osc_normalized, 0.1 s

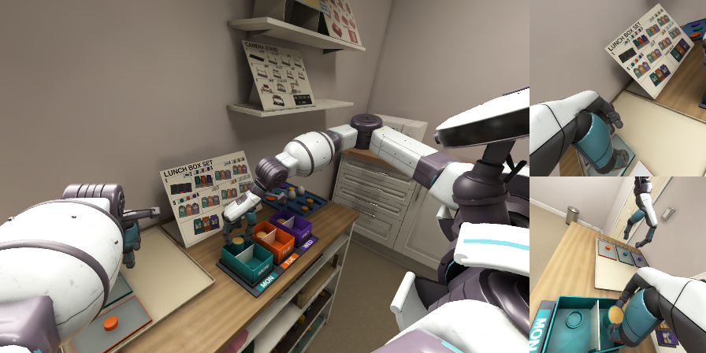R 656 111 102, -2 -1 -100, 46 89 -2, 20, tips 22 31 154, 22 88 155, 9 55 79. L 755 410 155, 0 0 -100, -92 39 0, 43, tips 22 -26 153, 34 -90 155, 9 -90 154. Base. Camera 178 552 628, 60 -69 -41, -73 -68 7

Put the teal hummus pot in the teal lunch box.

[0.002, -0.002, -0.020, 0.000, 0.000, 0.000, 0.91, 0.000, 0.000, 0.000, 0.000, 0.000, 0.000, 0.000, 0.000, 0.000, 0.000, 0.000, 0.000, 0.000, 0.000, 0.000, 0.26, 0.000, 0.000, 0.000, 0.000, 0.000, 0.000, 0.000, 0.000, 0.000, 0.000, 0.000, 0.000]
